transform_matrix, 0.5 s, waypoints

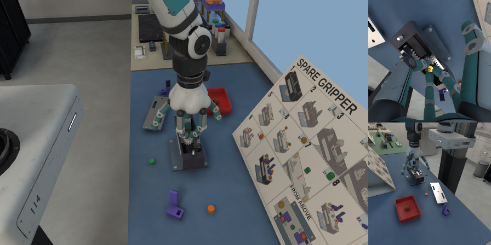R 405 252 93, 0 0 -100, 9 -100 0, 13, tips 0 -14 146, 90 -29 145, 8 11 147, -9 13 147, -89 -29 145. Camera 364 -261 548, 4 77 -64, 100 -6 0
matrix: 0.996 0.095 0.001 0.405 0.095 -0.996 0.004 0.252 0.002 -0.004 -1.000 0.093; gripper: 0.013; thumb: 0.000 -0.014 0.146; index: 0.090 -0.029 0.145; middle: 0.008 0.011 0.147; ring: -0.009 0.013 0.147; little: -0.089 -0.029 0.145

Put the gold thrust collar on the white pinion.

matrix: 0.996 0.095 0.002 0.405 0.095 -0.996 0.005 0.252 0.002 -0.004 -1.000 0.079; gripper: 0.000; thumb: 0.000 -0.008 0.143; index: 0.089 -0.029 0.145; middle: 0.004 0.007 0.144; ring: -0.005 0.008 0.143; little: -0.090 -0.029 0.145
